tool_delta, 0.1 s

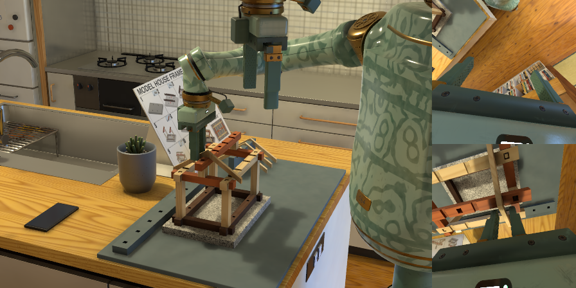R -39 519 1349, 0 100 1, -40 1 -92, 21. L 71 250 924, 0 100 0, 21 0 -98, 110. Base. Camera 732, 0 34 94, 100 -1 0

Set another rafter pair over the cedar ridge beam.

R499490472500500500500 L500500500 B500500500
